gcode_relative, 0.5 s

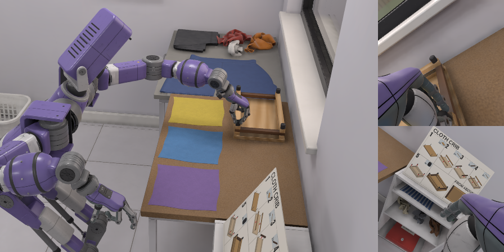R 336 -466 203, 0 0 -100, 100 0 0, 96, tips 15 -12 123, 24 105 124, 6 106 125, -10 40 66. L 702 341 92, 0 -1 -100, -99 -14 0, 9, tips 18 -33 124, 23 -56 125, 4 -58 125, -10 -43 56. Base. Camera 627 -1505 1209, -7 84 -53, 99 10 3

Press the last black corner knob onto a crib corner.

T2 G91 G1 X0.2 Y0.3 Z-0.6 A0.0 B0.0 C0.0 S16.2
T2 M100 (thumb) -1.7 37.2 14.7
T2 M100 (index) 3.0 -21.2 8.4
T2 M100 (middle) -1.0 -20.2 9.3
